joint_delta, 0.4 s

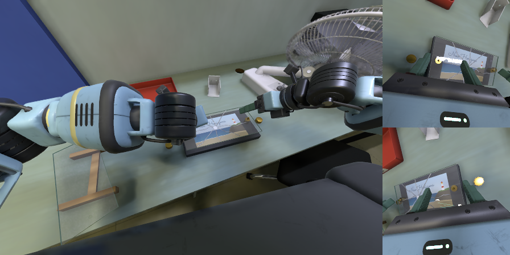R joints 99 79 -65 132 -110 63 57, 488 -299 848, 51 24 -82, 5 -97 -26, 77. L joints 118 11 -86 116 -128 91 110, 473 -60 847, 53 -20 -83, 4 -96 26, 74. Torso joints 294. Base. Camera 219 -15 1185, 58 -12 -81, -21 -98 0

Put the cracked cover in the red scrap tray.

R456498479504437463525500 L469500471495458482507500 B500500500
